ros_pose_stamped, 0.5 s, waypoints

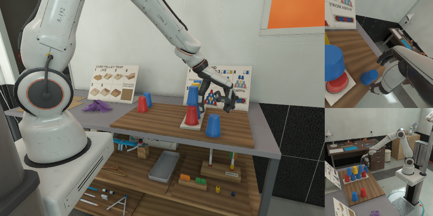R 426 -483 942, 0 0 -100, 22 -98 0, 89, tips 21 11 176, 34 121 178, 9 122 178, -14 57 94, -30 55 84. Base. Camera -339 -365 1214, 93 14 -34, 14 -99 -3
pose: {position: {x: 0.4261, y: -0.4826, z: 0.9422}, orientation: {x: -0.994, y: -0.111, z: 0.001, w: 0.002}}
gripper: {position: 0.0891}
thumb: {thumb_x: 0.0215, thumb_y: 0.0112, thumb_z: 0.1764}
index: {index_x: 0.0339, index_y: 0.1212, index_z: 0.1781}
middle: {middle_x: 0.0093, middle_y: 0.1220, middle_z: 0.1782}
ring: {ring_x: -0.0137, ring_y: 0.0567, ring_z: 0.0935}
little: {little_x: -0.0301, little_y: 0.0552, little_z: 0.0844}
base: {forward: 0.0000, left: 0.0000, turn_left: 0.000}

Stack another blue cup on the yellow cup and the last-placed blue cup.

pose: {position: {x: 0.4261, y: -0.4826, z: 0.9282}, orientation: {x: -0.994, y: -0.110, z: 0.003, w: 0.000}}
gripper: {position: 0.0749}
thumb: {thumb_x: 0.0215, thumb_y: 0.0202, thumb_z: 0.1764}
index: {index_x: 0.0339, index_y: 0.1132, index_z: 0.1781}
middle: {middle_x: 0.0093, middle_y: 0.1130, middle_z: 0.1782}
ring: {ring_x: -0.0138, ring_y: 0.0571, ring_z: 0.0932}
little: {little_x: -0.0298, little_y: 0.0556, little_z: 0.0834}
base: {forward: -0.0001, left: 0.0001, turn_left: 0.000}
